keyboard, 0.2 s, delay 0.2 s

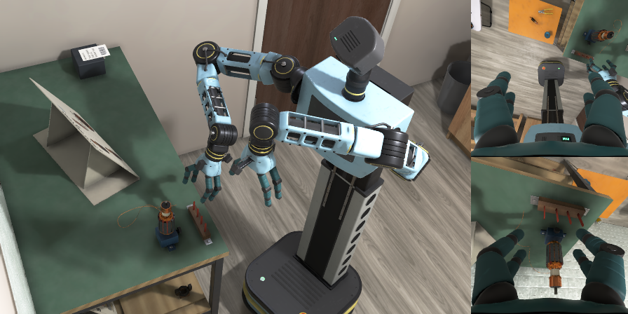R -15 1483 1171, -31 92 -25, 63 0 -77, 77, tips 19 -45 131, 19 47 131, -19 47 131, -19 -47 131. L 133 1154 939, 0 100 0, -68 0 73, 112, tips 19 66 131, 19 -66 131, -19 -66 131, -19 66 131. Base. Camera 1631, 5 75 66, 100 -7 0

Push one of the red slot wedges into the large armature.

R> x17 thumb 0 3 0 index 0 -2 0 middle 0 -2 0 ring 0 2 0
